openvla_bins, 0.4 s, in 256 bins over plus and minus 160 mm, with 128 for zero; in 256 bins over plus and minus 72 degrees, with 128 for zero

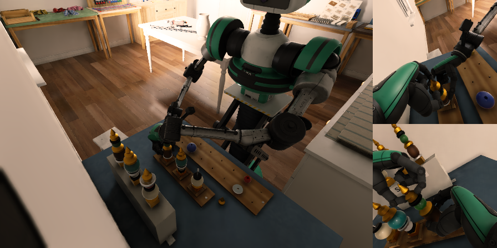R -87 116 834, 34 83 -44, -93 24 -27, 33, tips 15 20 124, 23 68 125, 6 68 125, -10 43 56, -22 42 51. L -82 70 790, 14 57 81, 76 46 -46, 10, tips 19 -29 106, 18 -64 108, 7 -44 65, -10 -41 58, -21 -40 53. Base. Camera 702, 1 -76 -66

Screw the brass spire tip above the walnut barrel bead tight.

128 128 128 128 128 128 48 128 128 128 128 128 128 128 128 128 128 128 128 128 128 128 128 126 127 128 130 130 39 128 134 130 127 122 129 128 128 128 128 128 129 128 128 128 128 128 128
